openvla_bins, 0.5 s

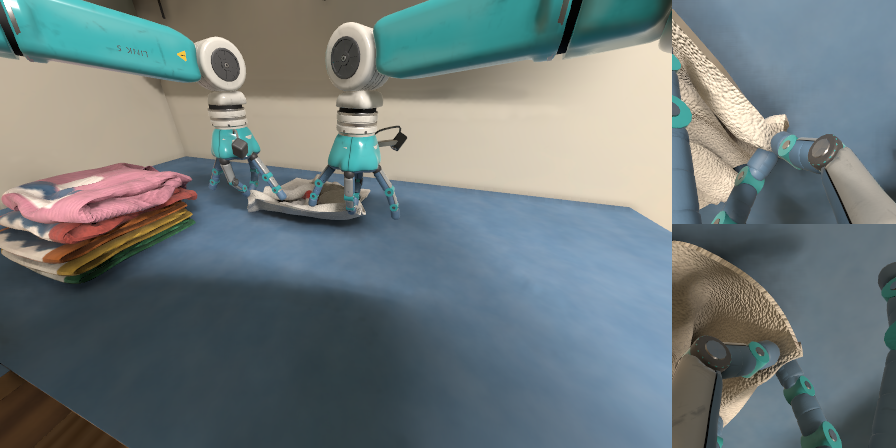R 29 -29 402, -1 84 53, -29 51 -81, 0, tips 0 -13 121, 76 0 121, 0 0 123, -75 0 122. L -187 -66 465, 0 85 53, -30 51 -81, 0, tips 0 -2 121, 84 0 118, 0 -15 122, -84 0 118. Base. Head 6 31. Camera 252, 0 -85 -52

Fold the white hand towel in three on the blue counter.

136 122 119 126 128 127 0 128 128 128 128 128 128 128 128 128 128 128 128 132 123 118 125 124 128 0 128 128 128 128 128 128 128 128 128 128 128 128 128 128 128 128 128
